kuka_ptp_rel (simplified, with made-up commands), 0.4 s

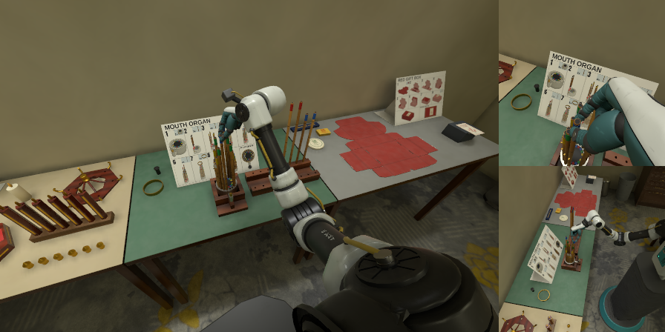R joints 35 21 104 35 -90 33, 585 -265 360, 16 47 -87, 98 -21 6, 2, tips 16 34 124, 17 56 126, 7 45 63, -10 43 56, -22 42 51. Torso joints 456. Base. Head -32 44. Camera 62 -48 762, 61 -38 -70, -53 -85 0

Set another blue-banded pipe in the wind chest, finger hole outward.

PTP_REL {A1 -0.01, A2 -0.11, A3 0.04, A4 -0.11, A5 -0.04, A6 0.00}
GRIP(10.1)
SET_thumb({thumb_x -0.2, thumb_y -8.2, thumb_z 1.0})
SET_index({index_x -0.3, index_y 8.8, index_z 1.1})
